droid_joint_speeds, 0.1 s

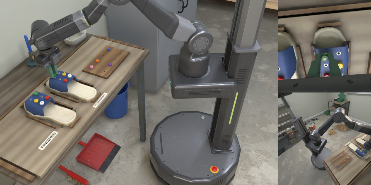R joints -13 57 53 0 71 41, 715 85 108, 0 0 -100, -47 -88 0, 16. Torso joints 441. Base. Camera 305 1174 996, 1 -73 -69, -100 1 -4

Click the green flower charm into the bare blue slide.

[0.00, 0.04, 0.02, 0.00, -0.06, 0.00, 1.00, 0.000, 0.000, 0.000, 0.00]
